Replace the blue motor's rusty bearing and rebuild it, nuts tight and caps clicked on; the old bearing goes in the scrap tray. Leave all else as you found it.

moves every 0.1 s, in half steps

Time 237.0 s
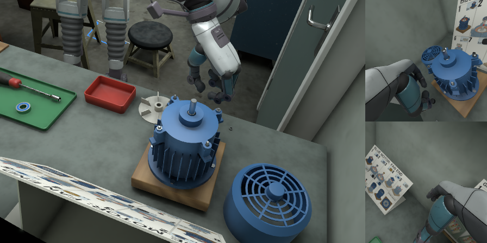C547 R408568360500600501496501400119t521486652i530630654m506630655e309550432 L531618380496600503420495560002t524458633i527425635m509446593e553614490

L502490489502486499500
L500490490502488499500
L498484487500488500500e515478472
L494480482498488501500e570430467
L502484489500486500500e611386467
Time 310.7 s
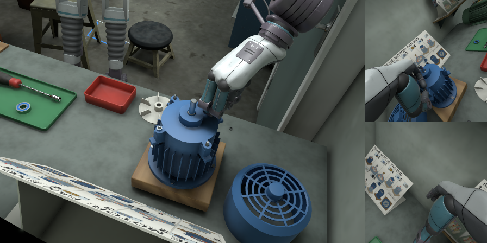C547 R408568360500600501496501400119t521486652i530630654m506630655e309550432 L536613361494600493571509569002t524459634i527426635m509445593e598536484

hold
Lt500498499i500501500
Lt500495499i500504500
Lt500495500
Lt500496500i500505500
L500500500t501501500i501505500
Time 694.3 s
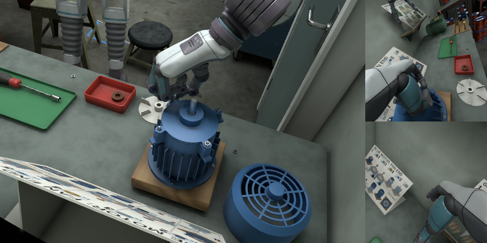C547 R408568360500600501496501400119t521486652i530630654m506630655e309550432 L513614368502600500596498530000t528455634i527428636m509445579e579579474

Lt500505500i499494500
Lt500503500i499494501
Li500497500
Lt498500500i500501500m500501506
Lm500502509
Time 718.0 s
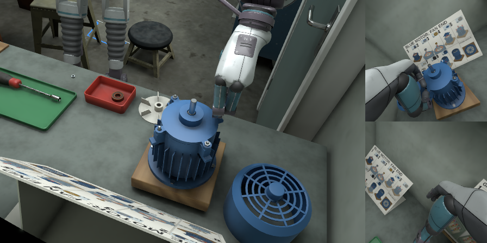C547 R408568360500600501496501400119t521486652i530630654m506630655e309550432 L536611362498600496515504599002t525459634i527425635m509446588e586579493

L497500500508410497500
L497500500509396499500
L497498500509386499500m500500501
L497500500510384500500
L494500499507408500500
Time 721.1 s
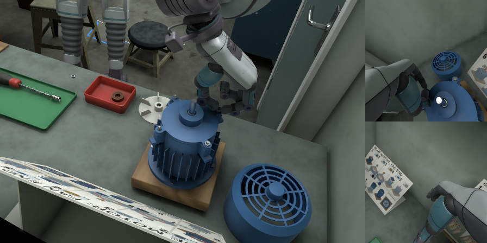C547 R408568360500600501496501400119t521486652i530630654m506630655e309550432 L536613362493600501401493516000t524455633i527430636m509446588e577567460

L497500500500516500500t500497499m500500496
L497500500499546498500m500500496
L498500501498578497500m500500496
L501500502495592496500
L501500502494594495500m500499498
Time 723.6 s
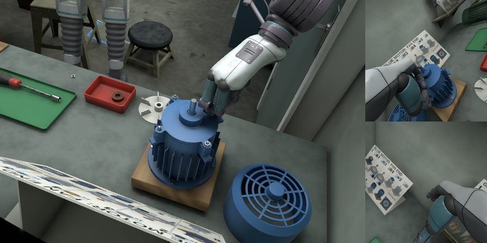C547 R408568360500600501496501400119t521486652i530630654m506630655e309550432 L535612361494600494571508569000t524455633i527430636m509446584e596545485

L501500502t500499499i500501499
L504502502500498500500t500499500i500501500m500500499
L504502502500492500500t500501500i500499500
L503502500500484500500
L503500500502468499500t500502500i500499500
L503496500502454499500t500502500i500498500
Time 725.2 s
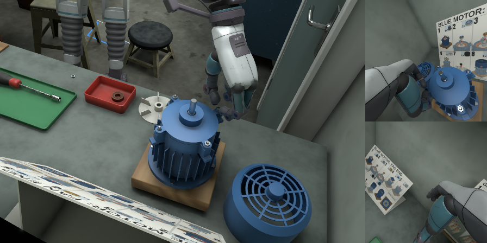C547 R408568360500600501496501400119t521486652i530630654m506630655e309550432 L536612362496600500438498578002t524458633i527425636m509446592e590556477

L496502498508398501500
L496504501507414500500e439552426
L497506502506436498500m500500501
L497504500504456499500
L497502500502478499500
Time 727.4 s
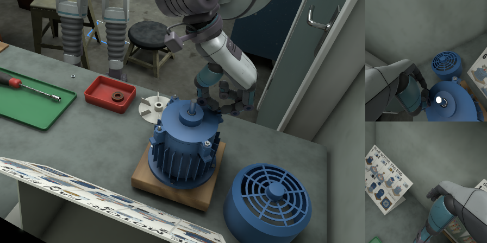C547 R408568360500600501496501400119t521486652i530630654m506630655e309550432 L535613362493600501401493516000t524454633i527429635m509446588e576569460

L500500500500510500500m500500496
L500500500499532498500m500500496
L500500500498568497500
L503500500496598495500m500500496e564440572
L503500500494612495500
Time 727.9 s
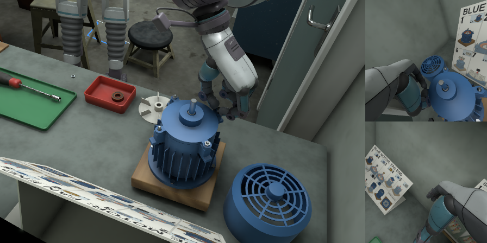C547 R408568360500600501496501400119t521486652i530630654m506630655e309550432 L536613362498600503426497567000t524454633i527429635m509446582e585562469

L504500502492612496500m500499497
L504500502492606499500
L503500500491598501500
L503500500491582504500m500499498e531442549
L503500500494568505500
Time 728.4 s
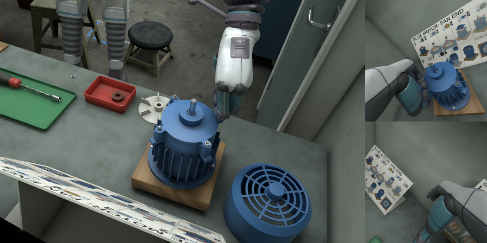C547 R408568360500600501496501400119t521486652i530630654m506630655e309550432 L536613362501600496505504600000t524454633i527429635m509445579e597546487

L504500499495560504500
L504500499495558504500
L504500499495558504500
L504500499498556504500
L503500498498552504500e496502488
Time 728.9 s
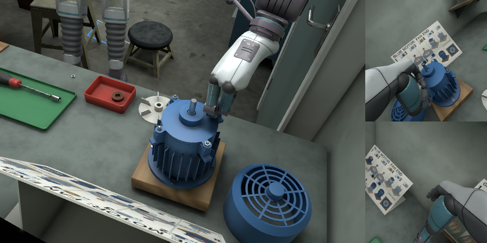C547 R408568360500600501496501400119t521486652i530630654m506630655e309550432 L536613362496600494556507583000t524453632i527428635m509445578e598543488

L503500498498546504500
L502500499500534503500
L502500499500518500500
hold
hold
Lt501494497
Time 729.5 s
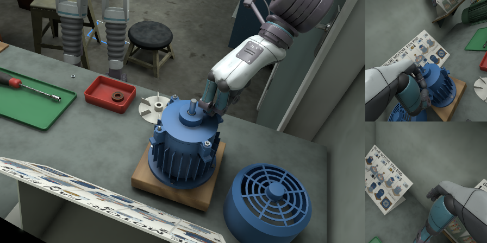C547 R408568360500600501496501400119t521486652i530630654m506630655e309550432 L536613362495600494572508569000t524454632i527428635m509445578e597545485

Lt500498499i500503499
Lt500501500i500499500
hold
Lt500501500
Lt500502500i500498500
Lt500502500
Li500498500
Lt500502500m500501506
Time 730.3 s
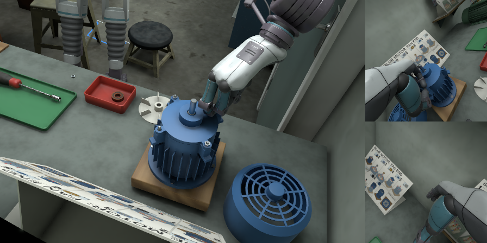C547 R408568360500600501496501400119t521486652i530630654m506630655e309550432 L536613361495600494572508569000t524456632i527426635m509445578e597545485

L500500500501494502500m500501507
L500500500501486502500m500500507
L500498500500472500500t500501501m500500507
L501496502500456497500m500500506
L500492503500446497500m500500505
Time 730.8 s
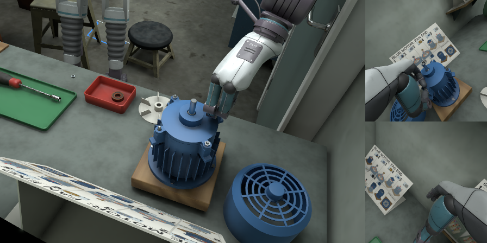C547 R408568360500600501496501400119t521486652i530630654m506630655e309550432 L536612362496600495551507586002t524458633i527425635m509446590e598542488

L497492502502444499500m500500503
L498496501503444498500
L499500498503442498500m500500501
L499500498503440498500
L497500500503434498500
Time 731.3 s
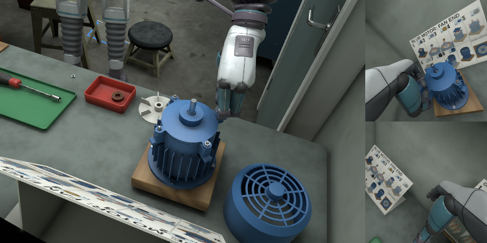C547 R408568360500600501496501400119t521486652i530630654m506630655e309550432 L536612362499600497499503600002t524458633i527425635m509446592e598543488

L497498500506420498500
L497500500507406500500
L496500498507396500500
L496500498510388500500
L497502500508394501500
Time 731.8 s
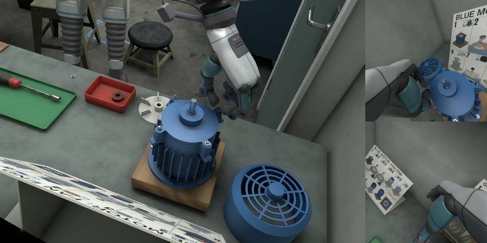C547 R408568360500600501496501400119t521486652i530630654m506630655e309550432 L536611362495600501420495559002t524458633i527425635m509446592e588558473

L497504500508410501500e439552423
L496506501507432500500
L496504501504452499500
L498502501503474498500
L500502500503490498500
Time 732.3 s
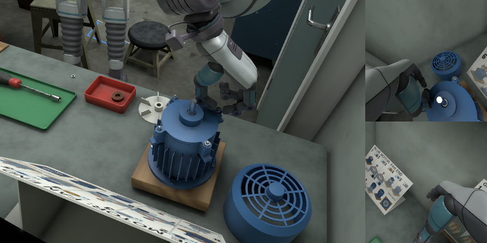C547 R408568360500600501496501400119t521486652i530630654m506630655e309550432 L535612362493600501401493515002t524458633i527425635m509446592e577568460

hold
L500502500
hold
hold
Lt500497500i500503500
Lt500495500i500505500
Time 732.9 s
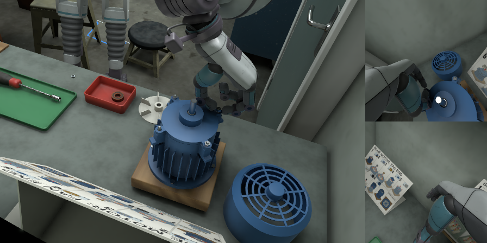C547 R408568360500600501496501400119t521486652i530630654m506630655e309550432 L535613362493600501401493515000t524457633i527427636m509446592e576568460

Li500505500
Lt500496500i501505500
Lt500496500i500500499
Lt500499498i501503498
Lt501496496i501506496m500500497
Lt501494495i502510495m500501496
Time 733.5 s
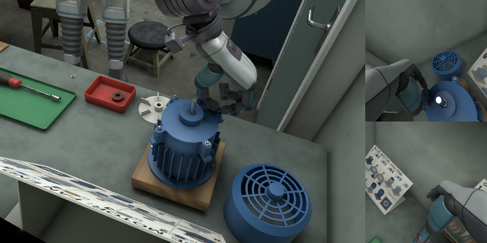C547 R408568360500600501496501400119t521486652i530630654m506630655e309551432 L535613362493600501401493515000t524454633i527429635m509446591e576568460

hold
Li501508496m500500496
L498500501500504500500m500500496
L498500501500510500500m500500496
L498500501499526498500m500500496
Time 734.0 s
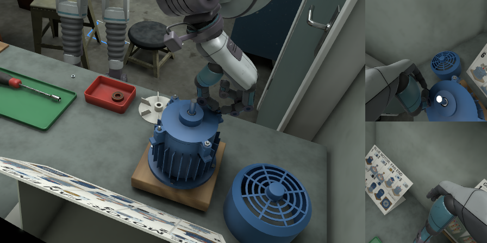C547 R408568360500600501496501400119t521486652i530630654m506630655e309550432 L536613362493600502402493521000t524454633i527429635m509446585e577567460

L500500500498562497500e540464542
L500500500496592495500m500500496
L503500500494610495500
L503500500492614496500
L504500502492608499500t501492497m500498498e556430585
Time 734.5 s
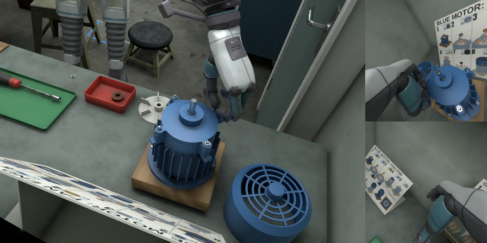C547 R408568360500600501496501400119t521486652i530630654m506630655e309550432 L536613362502600501456500590000t524454632i527429636m509446580e591555477

L504500502491600501500
L503500500491584504500
L503500500494568505500e522454534
L503500500495560504500
L503500500495558504500
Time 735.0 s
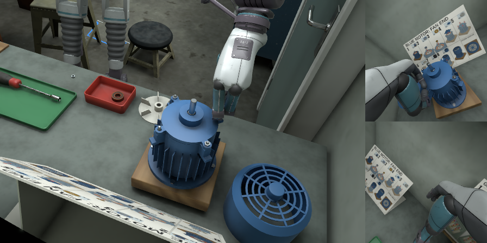C547 R408568360500600501496501400119t521486652i530630654m506630655e309551432 L536613362500600495524504597000t524454633i527429636m509444579e598542488

L504500499495556504500
L504500499495556504500
L504500499498554504500
L503500498500546503500
L502500499500538503500
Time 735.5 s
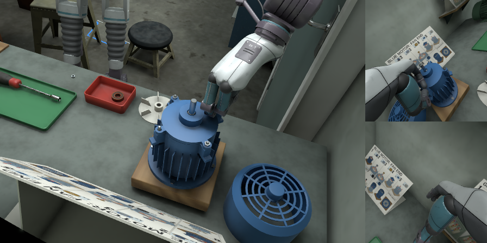C547 R408568360500600501496501400119t521486652i530630654m506630655e309551432 L536613362495600494566508575000t524453633i527429636m509444579e597543487

L502500499498524501500
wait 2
Lt501495498i501508496
Lt501498499i501503498
Lt500501500i500499500
hold
Lt500501500i500498500
Lt500502500
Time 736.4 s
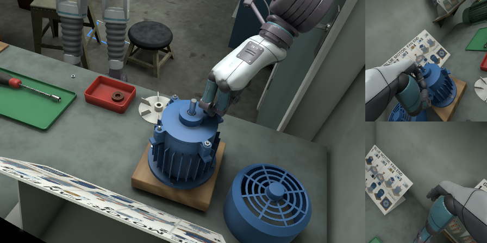C547 R408568360500600501496501400119t521486652i530630654m506630655e309551432 L536613361494600494571508570000t524454633i527427636m509444579e597544485

Lt500503500i500497500
Lm500501503
Li500499500m500501507
L500500500500494500500i499500500
L500500500500486500500m500500505
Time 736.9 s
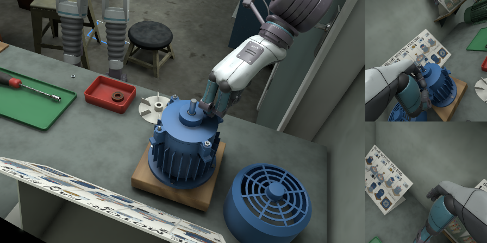C547 R408568360500600501496501400119t521486652i530630654m506630655e309551432 L536613361494600494569508572001t524457633i527425636m509445585e597544486

L498498501502470499500m500500504
L500496503503454498500m500500505
L500494503502448499500m500500505
L498494501502446499500
L498496501502442499500m500500502
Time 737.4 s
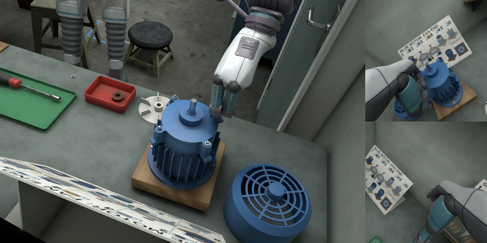C547 R408568360500600501496501400119t521486652i530630654m506630655e309551432 L536612362497600495532505595001t524457633i526425636m509445591e599541489

L499498498503440498500
L499500498503440498500m500500501
L499500498503434498500
L498500501506418498500
L497500500509406499500
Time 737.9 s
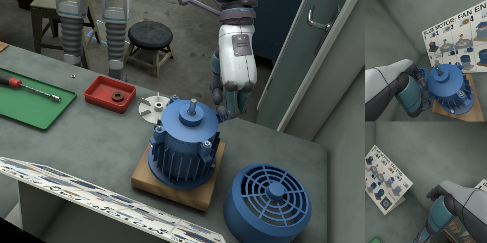C547 R408568360500600501496501400119t521486652i530630654m506630655e309551432 L536612362498600499466501594001t524457633i526425636m509445592e596547484

L496500498510394500500e452562419
L496500498508388501500
L496502498507396500500
L496508501507412500500
L497506502506434501500e453536445
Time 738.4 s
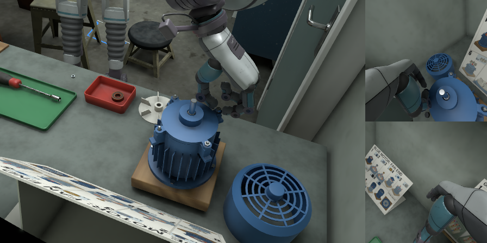C547 R408568360500600501496501400119t521486652i530630654m506630655e309550432 L535612362493600500405493531001t524457633i526425636m509445592e582563465

L498504501504454499500
L498504501503474498500
hold
hold
hold
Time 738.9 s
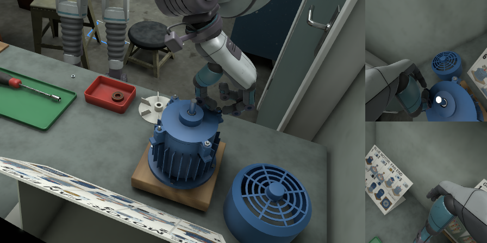C547 R408568360500600501496501400119t521486652i530630654m506630655e309550432 L535613362493600501401493515001t524457633i526425636m509445592e577566460

Lt500497501i501504500
Lt500496501i501506500
Lt500496500
L500500500t500496500i500501499
Lt500500499
Lt501498498i501505497
Lt501496497i502508496m500500496
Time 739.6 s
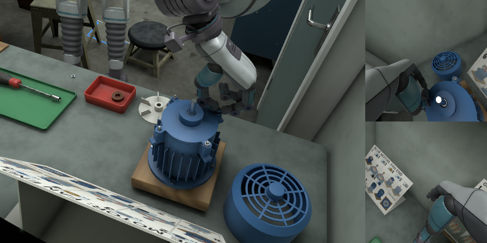C547 R408568360500600501496501400119t521486652i530630654m506630655e309550432 L535613362493600501401493515000t524454633i527428636m509445592e577566460

Lt501493496i502510495
Lm500500496
Lm500500496
L500500500500504500500m500500496
L500500500500510500500m500500496
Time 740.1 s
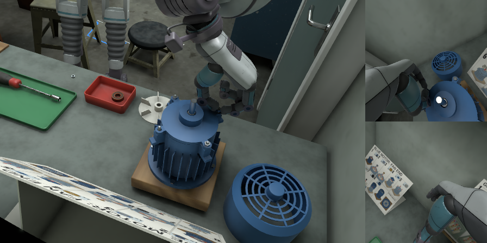C547 R408568360500600501496501400119t521486652i530630654m506630655e309550432 L536613362493600501402493516000t524454633i528429636m509445586e578566460

L500500500499530498500m500500496
L500500500498566497500
L502500499496594495500m500500496e559448568
L503502500495610496500
L503502500493612497500
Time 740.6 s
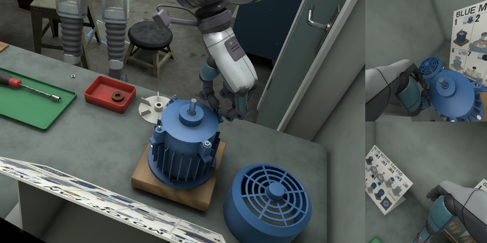C547 R408568360500600501496501400119t521486652i530630654m506630655e309550432 L536613362499600502432497573000t524454633i528430636m509445580e588556473

L504502502492606499500i501509496m500499498
L504500502490598500500e543436570
L504500502491582501500
L504502502494568505500e519458533
L504502502496560505500
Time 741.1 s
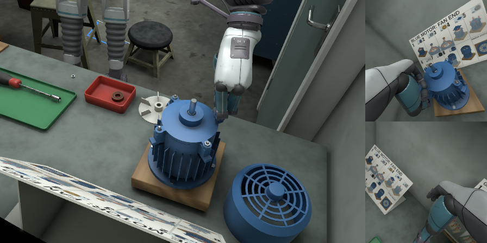C547 R408568360500600501496501400119t521486652i530630654m506630655e309551432 L536613362501600496510504599000t524454633i527429636m509444578e598543487

L506502501495558504500
L506502501495556504500
L504502499498554504500
L504502499500552503500
L504502499500546503500
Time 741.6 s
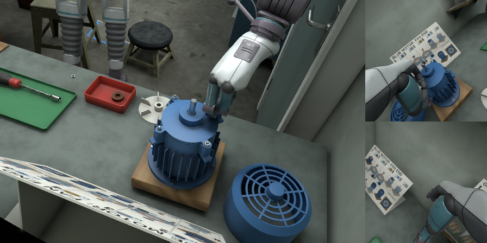C547 R408568360500600501496501400119t521486652i530630654m506630655e309550432 L536613362496600494558507581000t524454633i527429636m509444578e598541487

L504502499500536503500
L504500499500522503500
hold
hold
hold
Lt501496498i501505497
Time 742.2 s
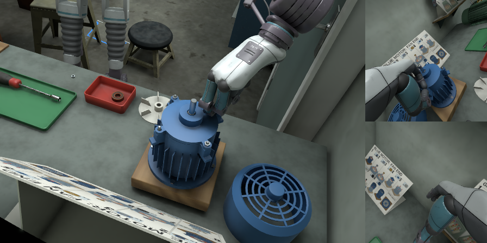C547 R408568360500600501496501400119t521486652i530630654m506630655e309550432 L536613361494600494572509569000t524454633i527429636m509444578e597543485

Lt501500500i500501500
Lt500501500i500499500
L503502500
Lt500502500i500498500
Lt500502500i500498500
Lt500502500i500497500
hold
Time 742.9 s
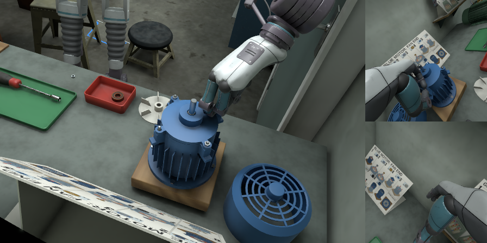C547 R408568360500600501496501400119t521486652i530630654m506630655e309550432 L536613362494600494571508570001t525457633i527426636m509444578e597543485

hold
Li499499500
L500500500500496500500i499499500
L500500500500490500500
L500498500502476499500m500501506
L498496501503460498500i500501499m500501507
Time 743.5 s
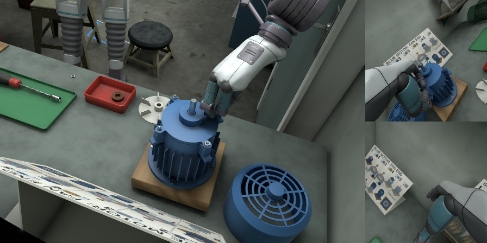C547 R408568360500600501496501400119t521486652i530630654m506630655e309550432 L536613361494600494565508576002t525457633i526424636m509445579e597542486

L498494501500450497500m500499509
L500494503500446497500m500500508
L500496503502444499500m499500507
L498498501503442498500t500501501m499501504
L499500498503440498500
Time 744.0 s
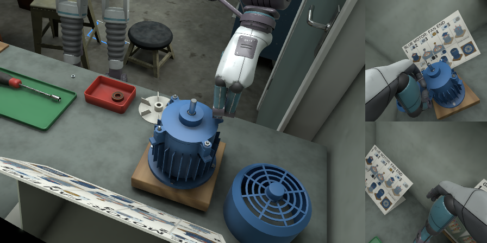C547 R408568360500600501496501400119t521486652i530630654m506630655e309550432 L536612362498600496520505598001t525457633i527425635m508445592e598541489

L499500498503440498500m500500501
L499500498506428498500
L497500500507412500500
L497500500507400500500e460554428
L497502500510390500500
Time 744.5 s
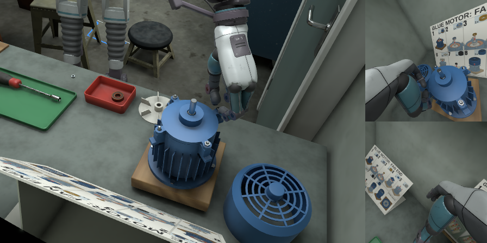C547 R408568360500600501496501400119t521486652i530630654m506630655e309550432 L536612362497600500449499586002t525458634i527425635m508445592e593550479

L497500500508390501500
L496504501508404501500
L497506500507422500500e448542434
L498506501506444498500
L498504501504466499500
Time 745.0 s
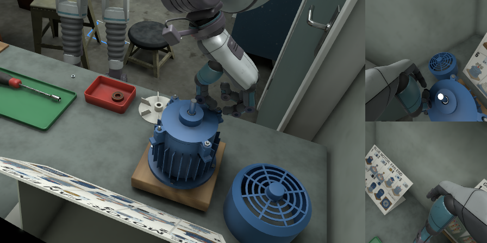C547 R408568360500600501496501400119t521486652i530630654m506630655e309550432 L535612362493600500403493522002t525458634i527425635m508445592e580563461

L498504501503484498500
hold
L501500502502500499500
L501500502
Lt500497500i501503500
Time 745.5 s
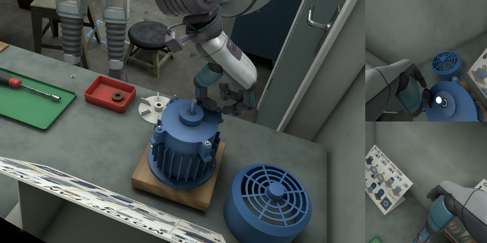C547 R408568360500600501496501400119t521486652i530630654m506630655e309550432 L535613362493600501401493515002t525458634i527425635m508445592e578564459

Lt500495500i501505500
hold
Lt499496500i500505500
Lt500501500i500501500
Lt500498498i500503498m500500499
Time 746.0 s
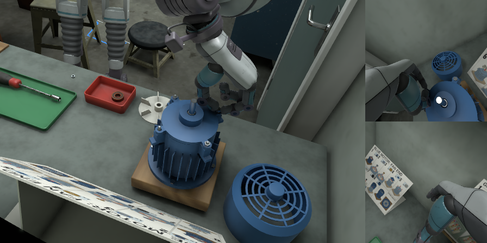C547 R408568360500600501496501400119t521486652i530630654m506630655e309550432 L536613362493600501401493515000t524454634i527429636m508445593e578564459

Lt501495496i501506496m500500496
Lt501492496i502508495
Lm500500496
Li502509495m500500496
L499500498500504500500m500500496
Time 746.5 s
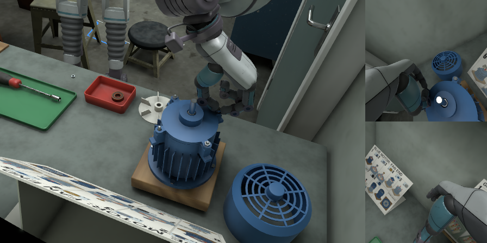C547 R408568360500600501496501400119t521486652i530630654m506630655e309550432 L536613362493600501401493516000t525454633i528429636m508445586e578564459

L499500498500510500500m500500496
L499500498499530498500m500500496
L500500500498566497500
L502502499496594495500m500500496e557448570
L503502500494610495500
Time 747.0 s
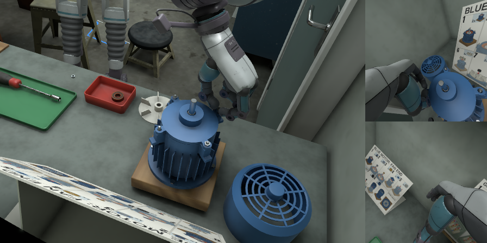C547 R408568360500600501496501400119t521486652i530630654m506630655e309550432 L536613362498600503424497565000t524454633i528429636m508445581e585558468

L503502500492612496500
L504502502492606499500m500499499
L504502502491598501500
L503500500492582503500e529448551
L504502502494568505500
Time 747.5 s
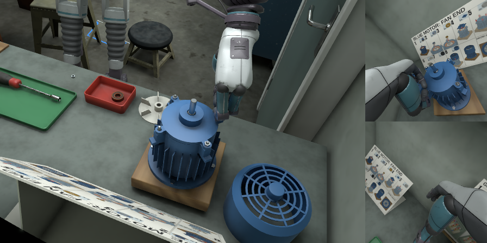C547 R408568360500600501496501400119t521486652i530630654m506630655e309550432 L536613362501600497504503600000t524454633i528429636m508444579e597544486

L503502500494560505500
L503502500495558504500
L504502499497556502500
L504502499498554504500
L504502499498552504500
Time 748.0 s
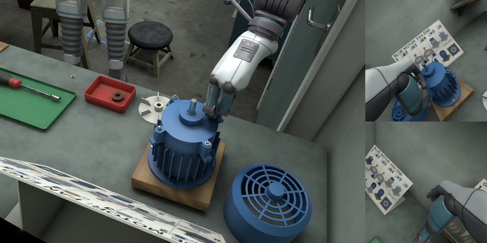C547 R408568360500600501496501400119t521486652i530630654m506630655e309550432 L536613362497600494554507584000t524453633i528429636m508444579e598540488

L503502498498546504500e494504482
L502500499500538503500
L502500499501522502500
hold
hold
